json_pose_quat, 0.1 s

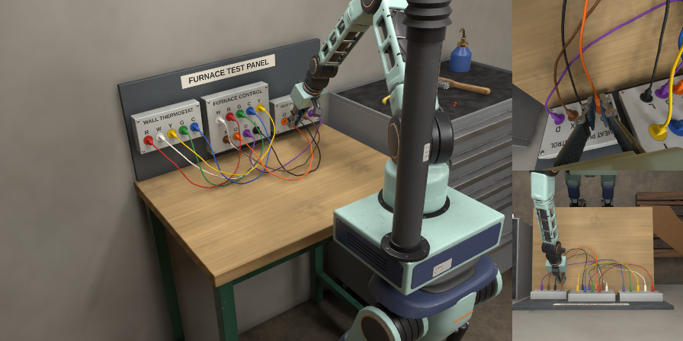R 699 -144 92, 57 1 -82, -1 100 0, 11. Base. Camera -622 742 785, 77 -42 -48, -51 -86 -6
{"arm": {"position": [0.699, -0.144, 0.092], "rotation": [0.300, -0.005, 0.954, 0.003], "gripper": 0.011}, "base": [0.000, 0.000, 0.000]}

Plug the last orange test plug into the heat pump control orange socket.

{"arm": {"position": [0.709, -0.144, 0.092], "rotation": [0.301, -0.005, 0.954, 0.003], "gripper": 0.000}}
